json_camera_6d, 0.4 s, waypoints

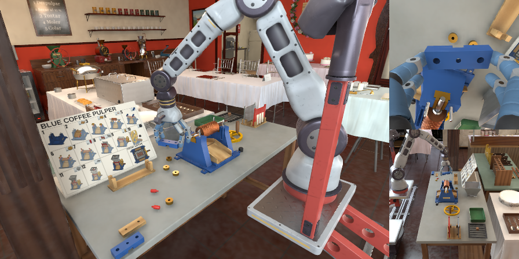R -88 42 914, 8 88 47, -91 -13 39, 83, tips 19 -43 148, 18 56 148, -18 58 147, -18 -58 147. Base. Camera 550, -3 -92 -38
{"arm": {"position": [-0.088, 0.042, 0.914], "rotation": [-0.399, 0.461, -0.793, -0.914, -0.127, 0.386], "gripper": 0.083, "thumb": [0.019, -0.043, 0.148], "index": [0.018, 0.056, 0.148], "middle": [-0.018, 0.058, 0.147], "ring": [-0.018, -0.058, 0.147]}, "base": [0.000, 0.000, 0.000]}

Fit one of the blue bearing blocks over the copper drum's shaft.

{"arm": {"position": [0.005, -0.037, 0.989], "rotation": [-0.667, 0.422, -0.613, -0.734, -0.233, 0.638], "gripper": 0.068, "thumb": [0.019, -0.031, 0.147], "index": [0.018, 0.038, 0.148], "middle": [-0.018, 0.058, 0.147], "ring": [-0.018, -0.059, 0.147]}, "base": [0.000, 0.000, 0.000]}
